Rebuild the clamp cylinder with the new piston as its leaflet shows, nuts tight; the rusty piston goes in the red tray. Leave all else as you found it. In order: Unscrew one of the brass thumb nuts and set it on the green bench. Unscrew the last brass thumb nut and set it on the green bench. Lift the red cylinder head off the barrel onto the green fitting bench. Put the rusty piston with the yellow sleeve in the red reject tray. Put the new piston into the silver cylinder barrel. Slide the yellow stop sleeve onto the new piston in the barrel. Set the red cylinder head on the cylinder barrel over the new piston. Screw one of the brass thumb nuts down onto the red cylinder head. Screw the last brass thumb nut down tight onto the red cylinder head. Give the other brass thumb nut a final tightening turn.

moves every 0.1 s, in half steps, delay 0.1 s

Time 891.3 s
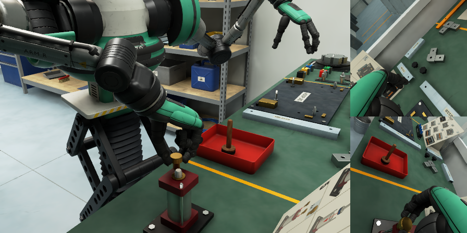C524 R500576372500600500588500547018t515529624i524562625m506562626r490541557l478541552e400506357 L590547485500600500433500574096t515512623i521394624m504394625r488393622l472396602e539559549

R498500501500574500500r500501499
R498500501500574500500e491496504
R496500502498576501500e491524496
R496500500498580501500e506538490
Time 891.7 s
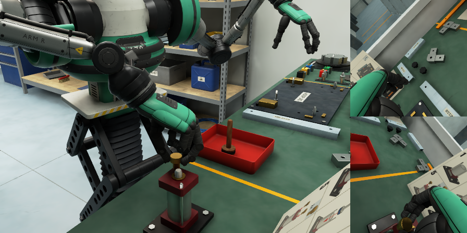C524 R500576372500600501600500495018t515529624i524562625m506562626r490542556l478541551e396502359 L590547485500600500433500574096t515512623i521394624m504394625r488393622l472396602e539559549

R497500499498590501500e528536484
R497500499498604501500
R498500501498614501500
R498500501498618501500e623478490
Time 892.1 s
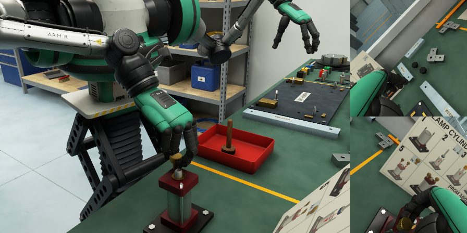C524 R500576372500600501576501435018t515529624i524562625m506561626r490542556l478541551e401508356 L590547485500600500433500574096t515512623i521394624m504394625r488393622l472396602e539559549

R499500503499620503500
R498500501499620503500e633478512
R499500503499620503500
R499500503499620503500t500510498r499501500e610480528
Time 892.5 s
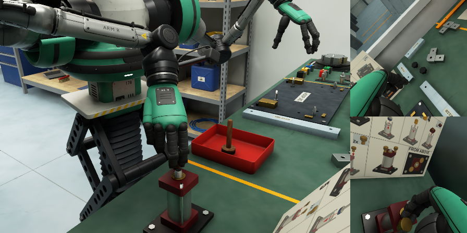C524 R500576371501600501503501400018t515528624i524561625m506561625r490542556l478541551e424504355 L590547485500600500433500574096t515512623i521394624m504394625r488393622l472396602e539559549

R499500503500620504500e597458538
R499500503500620504500e586446547
R500498504499598503500e558464536
R501498502500554500500
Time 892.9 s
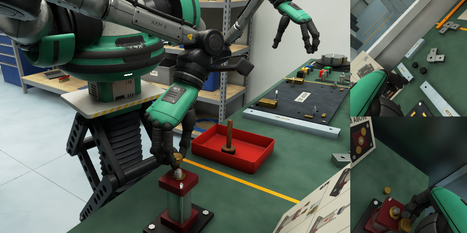C524 R500576371500600500428500430018t514528624i524561625m506561625r490543556l478541551e443497362 L590547485500600500433500574096t515512623i521394624m504394625r488393622l472396602e539559549

R501498502500518500500
hold
Rt501509498i499495499m500493497
R501500502t501507498i499496499m500494497
R501500502500494500500t500503499i500498499m500498499
